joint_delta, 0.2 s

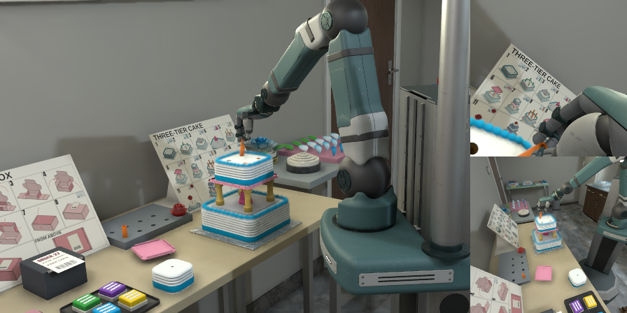R joints 64 6 122 -4 0, 314 -485 1038, 14 -29 -95, 42 -85 32, 5, tips 16 37 125, 24 56 126, 7 57 126. Torso joints 570. Base. Camera 332 1171 1413, 1 -97 -25, -100 1 -5

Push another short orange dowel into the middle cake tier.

R500505482538499495t500508498i499496499m500496499 B500500500
